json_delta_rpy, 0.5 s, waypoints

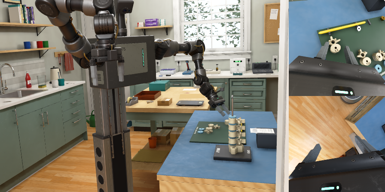R 480 -413 430, 0 0 -100, 0 100 0, 110. L 328 591 78, 71 1 -71, 2 -100 0, 50. Base. Camera 1450 -1097 577, -74 65 -18, 67 74 -5

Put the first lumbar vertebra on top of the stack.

{"right": {"position": {"x": 0.2, "y": 0.3, "z": 0.1}}, "left": {"position": {"x": 14.3, "y": -0.4, "z": -44.1}}}
